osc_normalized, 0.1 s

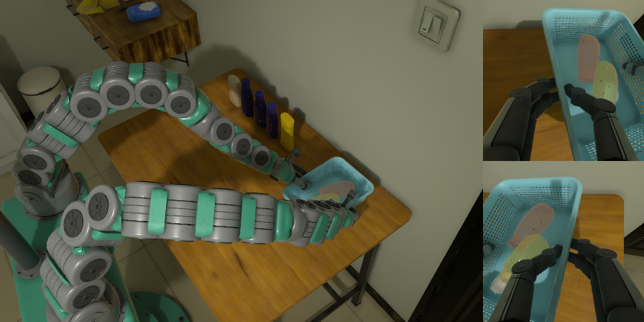R 817 -246 76, 60 36 -71, 37 -92 -15, 0, tips 0 -8 145, 12 11 146, -12 6 146. L 779 -93 75, 66 -22 -72, -18 -97 14, 0, tips 0 8 145, 12 -11 146, -12 -6 145. Camera 255 -806 1194, 26 61 -75, 88 -47 -7

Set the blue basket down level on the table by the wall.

[0.092, 0.000, -0.018, 0.000, 0.000, 0.000, 1.00, 0.000, 0.000, 0.000, 0.000, 0.000, 0.000, 0.000, 0.000, 0.000, 0.088, -0.002, -0.014, 0.000, 0.000, 0.000, 1.00, 0.000, 0.000, 0.000, 0.000, 0.000, 0.000, 0.000, 0.000, 0.000]
